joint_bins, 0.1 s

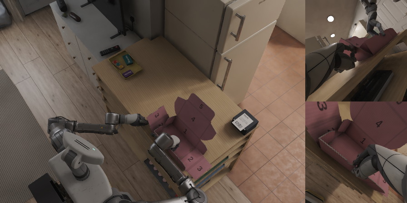R joints 57 33 -68 119 40 -94 83, 553 -17 875, -21 -2 -98, 97 9 -21, 0, tips 17 41 133, 25 54 134, 6 53 132, -12 51 130. L joints -1 50 -34 112 17 5 22, 555 217 830, 56 -49 -67, -50 44 -75, 0, tips 27 -85 102, 30 -118 130, 6 -44 70, -11 -41 64. Torso joints 712. Base. Camera 29 -564 2549, 33 44 -84, 78 -63 -2

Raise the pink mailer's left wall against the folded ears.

128 128 128 128 128 128 128 0 128 128 128 128 128 128 128 128 128 128 128 128 130 123 127 128 126 123 127 0 128 128 128 128 128 128 128 128 128 128 128 128 128 128 128 128
